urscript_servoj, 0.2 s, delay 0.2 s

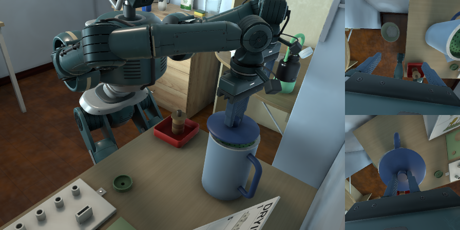R joints 119 7 -103 62 -60 96 -126, 515 -20 1008, 0 0 -100, -1 -100 0, 26. L joints 125 42 -102 99 117 -98 57, 429 182 1006, 0 0 -100, 0 -100 0, 110. Torso joints 253. Base. Camera 813 -493 1387, -61 55 -58, 64 76 5
servoj([2.0777, 0.1238, -1.7961, 1.0813, -1.0525, 1.6781, -2.2045]) # right
rq_move(194) # right
servoj([2.1817, 0.7276, -1.7739, 1.7365, 2.0498, -1.7046, 0.9945]) # left
rq_move(1) # left
set_torso([0.253])
set_base([0.000, 0.000, 0.0000])

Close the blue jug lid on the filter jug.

servoj([2.0368, 0.0974, -1.8059, 1.1061, -1.0735, 1.6211, -2.1659]) # right
rq_move(255) # right
servoj([2.1831, 0.7250, -1.7737, 1.7326, 2.0525, -1.7086, 0.9938]) # left
set_base([0.000, 0.000, -0.0001])
